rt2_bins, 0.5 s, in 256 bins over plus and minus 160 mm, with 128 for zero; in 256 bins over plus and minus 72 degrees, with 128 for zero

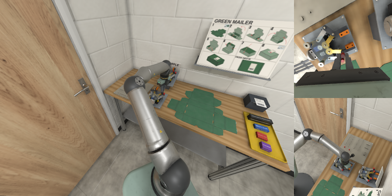R 583 -244 83, -1 0 -100, 35 -94 0, 13. Base. Head -21 44. Camera 9 121 627, 67 -26 -69, -36 -93 0

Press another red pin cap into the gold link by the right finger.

0 128 128 118 128 128 128 255 128 128 128 128 128
